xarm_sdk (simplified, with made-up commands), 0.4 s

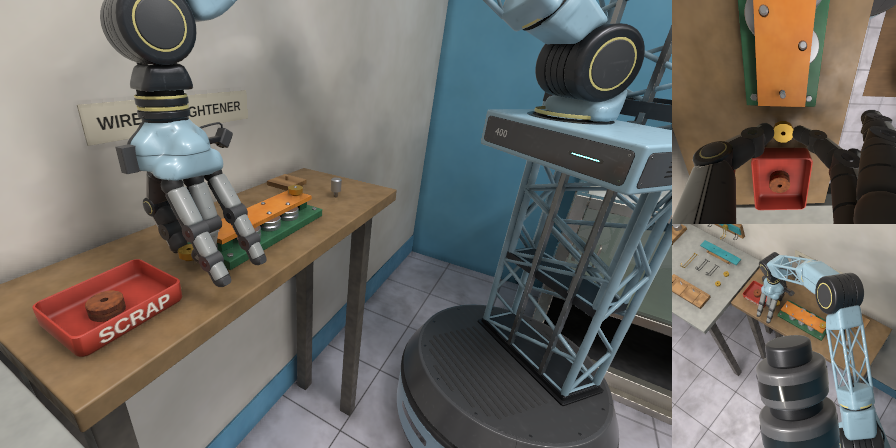R 831 87 47, -2 3 -100, -62 78 4, 24, tips 0 -26 175, 30 107 171, 0 21 178, -30 104 173. Camera 785 585 307, -31 -85 -43, -95 32 4
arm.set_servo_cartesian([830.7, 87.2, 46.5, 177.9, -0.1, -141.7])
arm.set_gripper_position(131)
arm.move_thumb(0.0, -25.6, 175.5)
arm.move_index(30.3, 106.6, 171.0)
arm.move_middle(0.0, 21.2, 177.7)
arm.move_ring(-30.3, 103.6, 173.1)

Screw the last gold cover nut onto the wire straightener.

arm.set_servo_cartesian([811.8, 69.3, 88.1, 177.8, 0.3, -98.4])
arm.set_gripper_position(50)
arm.move_thumb(0.0, -16.8, 172.6)
arm.move_index(30.3, 99.8, 174.6)
arm.move_middle(0.0, 7.7, 173.0)
arm.move_ring(-30.3, 108.1, 169.7)
